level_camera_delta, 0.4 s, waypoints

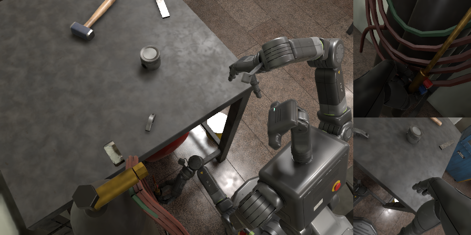R 213 917 560, 16 97 -18, -64 24 73, 96, tips 15 -12 123, 21 106 124, 4 106 125, -13 107 122, -28 104 102. L -99 1527 357, -89 46 -5, -4 2 100, 27, tips 15 -36 124, 24 -72 125, 3 -84 122, -12 -81 121, -28 -86 109. Camera 2019, -1 90 44, 100 1 0

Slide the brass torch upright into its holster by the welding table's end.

R500500500 L500500500500500500527t500524500i498495500m501495502r500497500l501497500
